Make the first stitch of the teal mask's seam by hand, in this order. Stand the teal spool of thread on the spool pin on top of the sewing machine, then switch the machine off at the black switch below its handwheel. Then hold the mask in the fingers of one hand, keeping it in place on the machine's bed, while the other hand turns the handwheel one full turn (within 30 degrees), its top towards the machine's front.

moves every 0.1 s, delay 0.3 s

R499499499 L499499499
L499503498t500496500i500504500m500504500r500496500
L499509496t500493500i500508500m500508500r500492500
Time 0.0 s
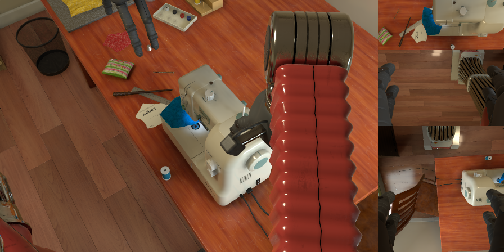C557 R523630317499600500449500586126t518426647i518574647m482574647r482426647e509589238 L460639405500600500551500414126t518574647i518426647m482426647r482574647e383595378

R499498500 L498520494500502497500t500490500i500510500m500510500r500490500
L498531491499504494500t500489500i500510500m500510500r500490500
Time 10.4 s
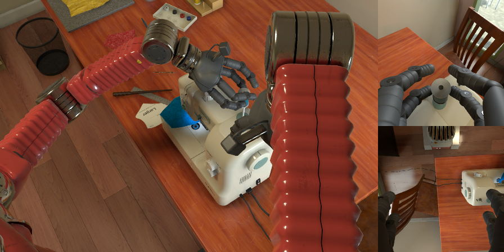C557 R523630317499600500449500586126t518426647i518574647m482574647r482426647e509589238 L523680389580557483479500402019t518517647i518483647m482481647r482519647e407691396

L499498499
Lm500518494
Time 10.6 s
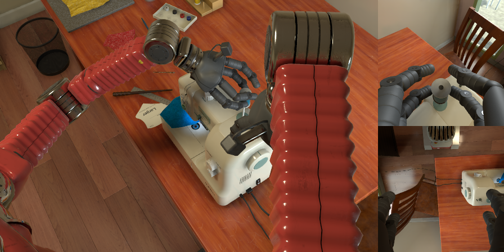C557 R523630317499600500449500586126t518426647i518574647m482574647r482426647e509589238 L523680389580557483479500402019t518517647i518483647m482481647r482519647e407691396

L498498499r500482494
Lm500518493r500482493
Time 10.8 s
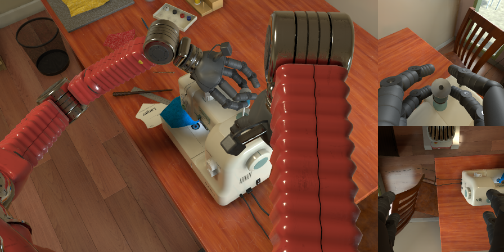C557 R523630317499600500449500586126t518426647i518574647m482574647r482426647e509589238 L523680389580557483479500402019t518517647i518483647m482481647r482519647e407691396

hold
Lr500481493
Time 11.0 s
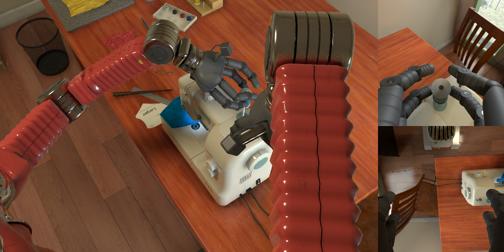C557 R523630317499600500449500586126t518426647i518574647m482574647r482426647e509589238 L523680389580557483479500402019t518517647i518483647m482481647r482519647e407691396

Lm500519493
hold
L500501500m500519492
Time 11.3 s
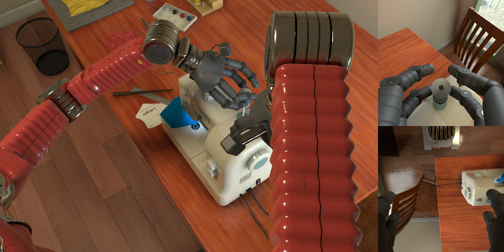C557 R523630317499600500449500586126t518426647i518574647m482574647r482426647e509589238 L523680389580557483479500402019t518517647i518483647m482481647r482519647e407691396

L500505500r500480492e501506498
L500507500
L500507499m500520492
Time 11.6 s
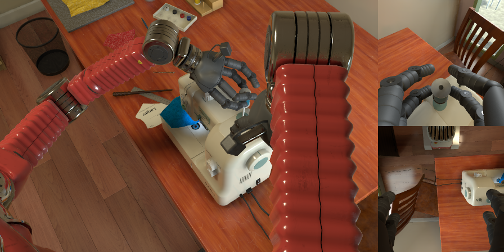C557 R523630317499600500449500586126t518426647i518574647m482574647r482426647e509589238 L523680389580557483479500402019t518517647i518483647m482481647r482519647e407691396

L499505499
L499506499r500479492
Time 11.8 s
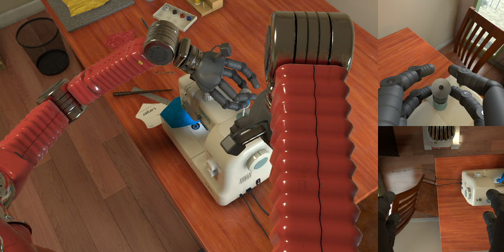C557 R523630317499600500449500586126t518426647i518574647m482574647r482426647e509589238 L523681389580557483479500402019t518517647i518483647m482481647r482519647e407692396

L499504500
hold
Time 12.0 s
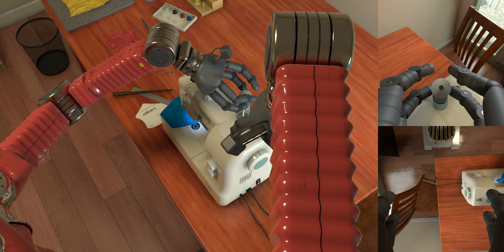C557 R523630317499600500449500586126t518426647i518574647m482574647r482426647e509589238 L523682389580557483479500402019t518517647i518483647m482481647r482519647e407693395

Lm500521491r500479491
Lr500478491
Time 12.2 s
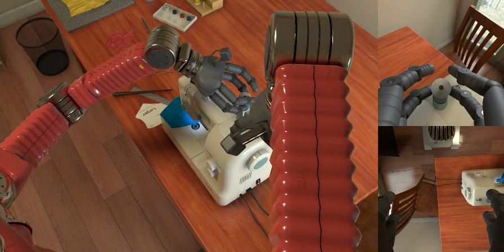C557 R523630317499600500449500586126t518426647i518574647m482574647r482426647e509589238 L523684389580557483479500402019t518517647i518483647m482481647r482519647e406694395

hold
L499502499
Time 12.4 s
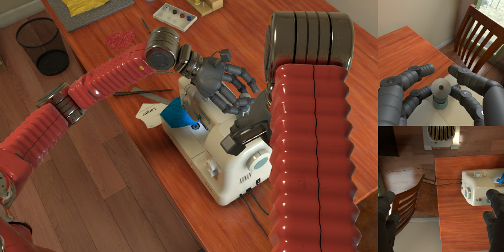C557 R523630317499600500449500586126t518426647i518574647m482574647r482426647e509589238 L523685389580557483479500402019t518517647i518483647m482481647r482519647e406694395

L499507499
L499514499m500522491
L499519500r500477491
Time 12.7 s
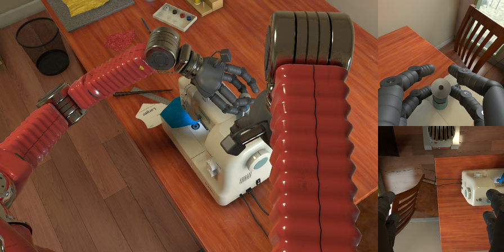C557 R523630317499600500449500586126t518426647i518574647m482574647r482426647e509589238 L523685389580557483479500402019t518517647i518483647m482481647r482519647e406694395

L499520500
L499516500
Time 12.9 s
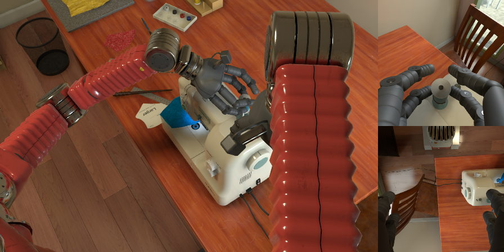C557 R523630317499600500449500586126t518426647i518574647m482574647r482426647e509589238 L523687389580557483479500402019t518517647i518483647m482481647r482519647e405695394

L499510499t500504500i500496500m500518491r500481491
Lt500507500i500492500m500514492r500485492
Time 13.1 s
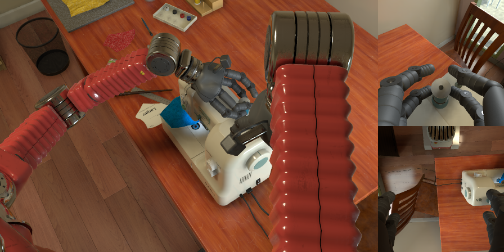C557 R523630317499600500449500586126t518426647i518574647m482574647r482426647e509589238 L523691389580557483479500402019t518517647i518483647m482481647r482519647e403697394

Lt500508500i500492500m500512493r500487493
Lm500511494r500489494
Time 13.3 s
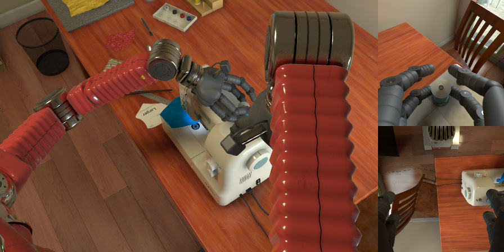C557 R523630317499600500449500586126t518426647i518574647m482574647r482426647e509589238 L523694389580557483479500402019t518517647i518483647m482481647r482519647e403698393

Lm500510495r500490495
Lm500509496r500492496
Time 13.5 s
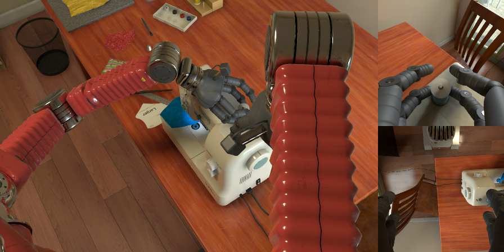C557 R523630317499600500449500586126t518426647i518574647m482574647r482426647e509589238 L523695389580557483479500402025t518521647i518480647m482481646r482519646e402698393

Lm500508497r500493497
Lm500507497r500494497
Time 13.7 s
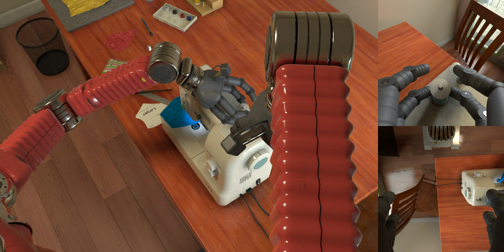C557 R523630317499600500449500586126t518426647i518574647m482574647r482426647e509589238 L523695389580557483479500402034t518525647i518475647m482480645r482519645e403698393

Lm500506498r500495498
Lm500505498r500496499
Lm500504499r500497500
R500502501t500504500i500496500m500496500r500504500 L498494500t500502500i500498500m500501500r500501500
R501509503t500507500i500493500m500493500r500507500 L498488500m500499500r500502500
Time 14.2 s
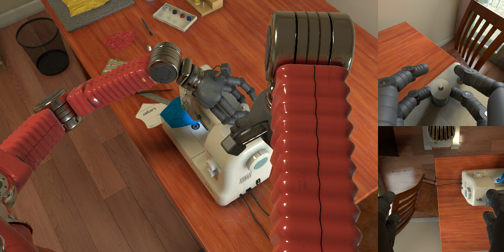C557 R523630317499600500449500586126t518426647i518574647m482574647r482426647e509589238 L523695389580557483479500402036t518526647i518474647m482480644r482520644e403698393

R504520506502503500500t500510500i500490500m500490500r500510500 L495477501m500498500r500503500
R507530508504506500500t500510500i500490500m500490500r500510500e510506497 L491468503499499500500m500497501r500503501
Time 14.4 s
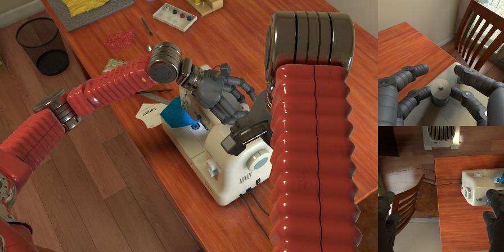C557 R523630317499600500449500586126t518426647i518574647m482574647r482426647e509589238 L523695389580557483479500402036t518526647i518474647m482480644r482520645e403698393

R510539511507509500500t500509500i500490500m500490500r500510500e513507494 L481469513497497500500m500495502r500505502
R511544513509513500500t500507500i500489500m500489500r500511500e515509492 L470481525494494499500i500501500m500497502r500503502
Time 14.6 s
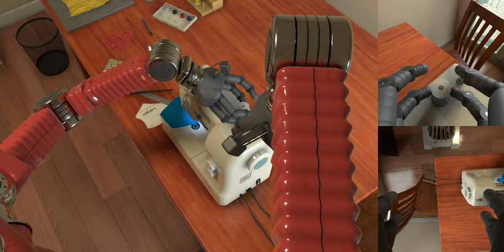C557 R523633318499600500449500586121t518432647i518568647m482568647r482432647e510590239 L523693389580557483479500402039t518527647i518473647m482479645r482522645e403698394

R511545514511515501500t500505500i500489500m500489500r500511500e516511491 L461493534490492498500t500496500i500505500m500502501r500498501e459498502
R511546514511516501500t500505500i500489500m500489500r500511500e515512491 L458500536488490498500t500495500i500506500m500504500r500495500
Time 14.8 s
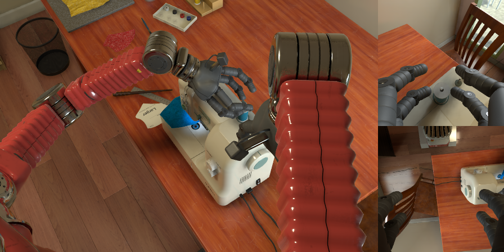C557 R526642321500600505455495589105t518440647i518560647m482560647r482440647e513592237 L519685391581557484481498402040t518528647i518473647m482476646r482524646e402693396

R512546513512516502500t500506500i500489500m500489500r500511500 L458504537487489497500t500495500i500506500m500505500r500495500
R512545513512516502500t500507500i500489500m500489500r500511500e521521493 L460506535486489497500t500495500i500505500m500504500r500496500
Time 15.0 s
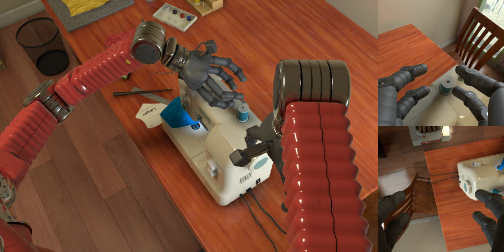C557 R528649323500599510463491592097t518443647i518555647m482555647r482445647e515593237 L514683396582556485485495401039t518528647i518473647m482475647r482526647e398692396

R512547514512516503500t500508500i500489500m500489500r500511500e522523495 L459508537486488497500t500498499i500504498m500503499r500497499
R511545514512515504500t500509500i500489500m500489500r500511500e517520498 L461507536486489497500t500494498i500509497m500509497r500491497e465503489
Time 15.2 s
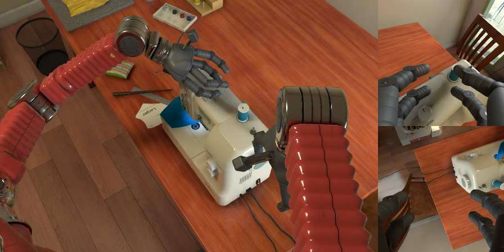C557 R530659326500598518474483595087t518446647i518549647m482549647r482451647e518596235 L505684404584553486492486401031t518524647i518477647m482478647r482523647e388692396

R512547514512515505500t500509500i500489500m500489500r500511500e514518501 L459508537486489497500t500499500i500501500m500501500r500499500e471508487
R512548514512515505500t500509500i500495500m500495500r500505500 L459509537485490497500t500496499i500505499m500505499r500495499e477512486
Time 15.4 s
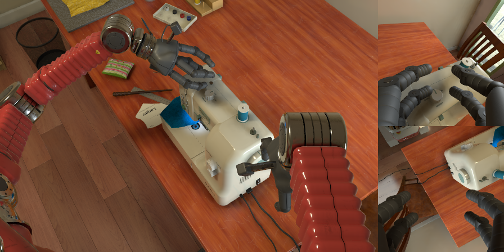C557 R533669330501597526485475596076t518450647i518543647m482543647r482457647e522600234 L497685411586549487499476403026t518521647i518480647m482480647r482520647e378692395

R512547514512515505500t500509500i500495500m500495500r500505500 L459509537485490497500t500502502i500497502m500496502r500503502e482513486
R511546514512514506500t500509500e515527504 L460509537485490497500t500500501m500497501
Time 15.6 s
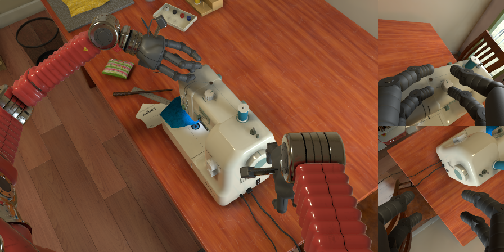C557 R535679333501594534497466594065t518456647i518536647m482536647r482464647e526604233 L489687419588546489506466406019t518519645i518484645m482484645r482516645e371692392

R512546514512514507500t500505500e518534504 L460511536485491497500t500501501
R512546514512514507500t500501499i500498499m500498499r500502499e519540503 L462513536485491496500i500498500
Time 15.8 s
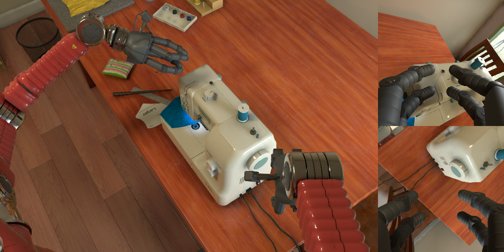C557 R538689336501591541508459591055t518461647i518532647m482532647r482468647e528608234 L480689426590543491512456411018t518518646i518484645m482484645r482516645e366694389

R512545514512514507500t500503500i500500499m500500499r500500499e518544503 L464518534485491496500r500501500
R511548514512513508500e516547503 L464524534485491496500
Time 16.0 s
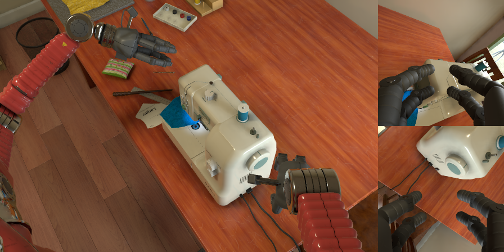C557 R540699340502588548519452586048t518467647i518531647m482531647r482469647e531613235 L472690434592539493517446417021t518519647i518482647m482482646r482518647e363697387

R512546514512512509500e514551503 L470531530485492496500
R512548514512513510500e512556502 L475538527484492496500
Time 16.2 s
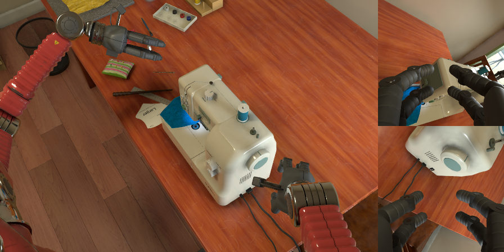C557 R543708343502583555530447579046t518467647i518529647m482529647r482471647e535621236 L464693442593536495520437425022t518519647i518482647m482481646r482518647e361699385

R512548515512513510500e509561500 L483546520484492496500e504509496
R511547515512512510500e505565499 L491550513484492495500e512519491
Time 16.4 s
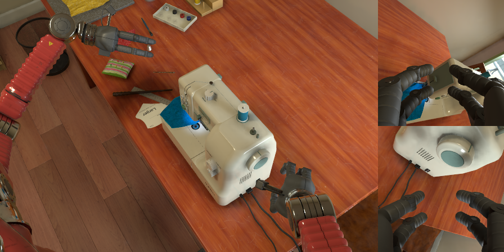C557 R545718346503579561540443572044t518470647i518530646m482530646r482470646e538631237 L457699448595532497522429433022t518519647i518481646m482481646r482519647e360702383

R510546515512511510500e499564501 L498553506485493495500e518525489
R509548516512510511500e493566503 L504554502485493495500
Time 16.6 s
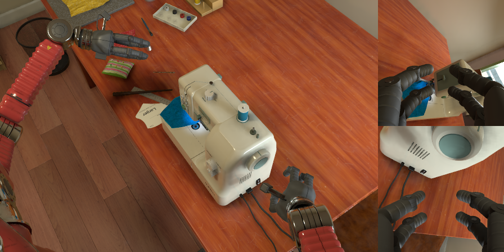C557 R548731350503573569554441560044t518470647i518530646m482530646r482470646e542649237 L452710455596528499523419446022t518519647i518481646m482481646r482519647e362705381

R505545517510508509500e488561508 L506553501485494496500
R501543516507506506500e483556511 L507554499485494495500
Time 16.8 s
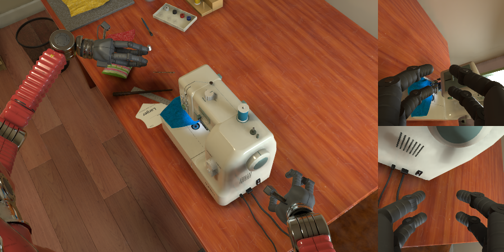C557 R550741353503567574563441550044t518470647i518530646m482530646r482470646e542662238 L451721456597524501522413457022t518519647i518481646m482481646r482519647e366711378

R497532514504503503500 L510548496488495496500
R495524510502502501500 L512543493492497498500
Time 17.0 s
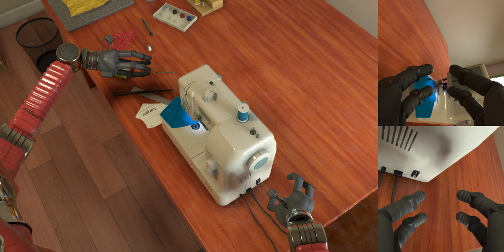C557 R551748356503563578569442544044t518470647i518530646m482530646r482470646e541668238 L452730457598522503521409465022t518519647i518481646m482481646r482519647e367713378

R497511506 L512530492497499499500
R499503503 L510519492
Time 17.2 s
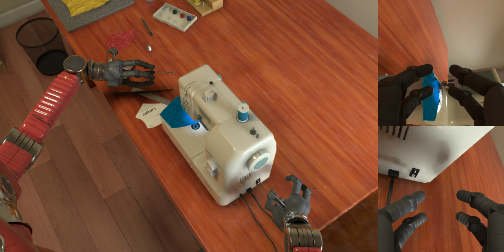C557 R551758360503559580573443539044t518470647i518530646m482530646r482470646e536684241 L454743456598518505518404477022t518519647i518481646m482481646r482519647e375718375

L507510494
hold
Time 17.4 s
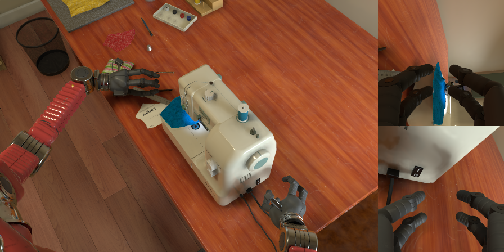C557 R550761361504559581573443538044t518470647i518530646m482530646r482470646e535686242 L456749455598517505518404480022t518519647i518481646m482481646r482519647e377719375

hold
hold
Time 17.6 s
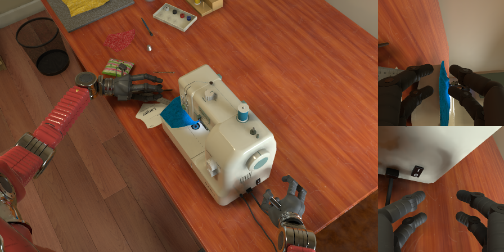C557 R550762362504559581573443538044t518470647i518530646m482530646r482470646e534687243 L459753454598517505518404480022t518519647i518481646m482481646r482519647e380720374

hold
hold
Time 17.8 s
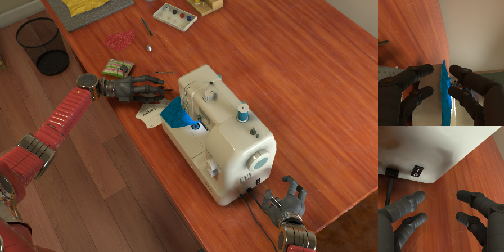C557 R550761362504559581573443538044t518470647i518530646m482530646r482470646e534687243 L459753453598517505518404480022t518519647i518481646m482481646r482519647e380721374

R499497499
L499499501
R499497499
hold
